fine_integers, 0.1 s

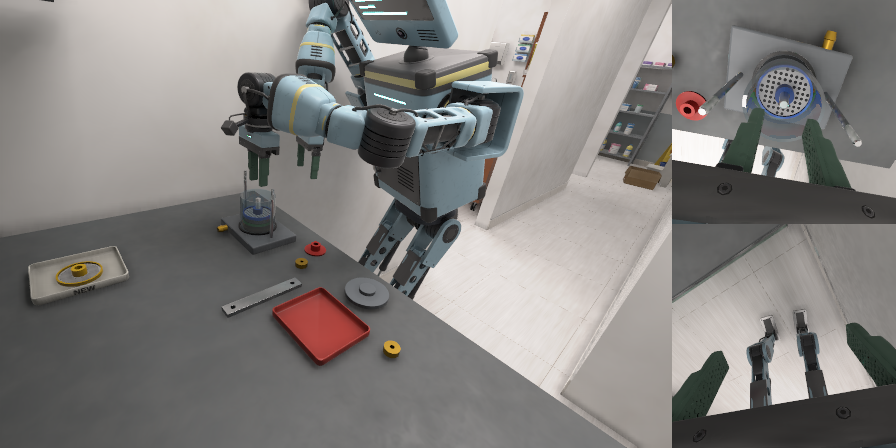R 358 -71 118, 0 0 -100, 0 -100 0, 110. L 555 98 158, 0 0 -100, 28 -96 0, 37. Base. Camera 748 882 461, -43 -78 -46, -90 42 12
35831,-7117,11833,-31414,4,-15,11000,55537,9803,15804,-31077,-4377,-18,3685,0,0,0

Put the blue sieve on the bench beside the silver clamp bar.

35848,-7119,11815,-31413,6,-8,11000,55536,9804,14304,-31085,-4380,-28,3685,2,-2,0
